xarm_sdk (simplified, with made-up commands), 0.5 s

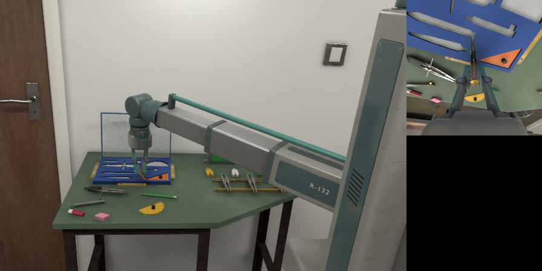R 573 601 61, 0 0 -100, 33 -94 0, 14. Camera -549 519 630, 93 -11 -36, -9 -99 6
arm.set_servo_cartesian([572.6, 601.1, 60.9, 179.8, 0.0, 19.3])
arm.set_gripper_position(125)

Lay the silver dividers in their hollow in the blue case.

arm.set_servo_cartesian([594.6, 667.6, 57.7, 179.8, 0.2, 77.4])
arm.set_gripper_position(86)
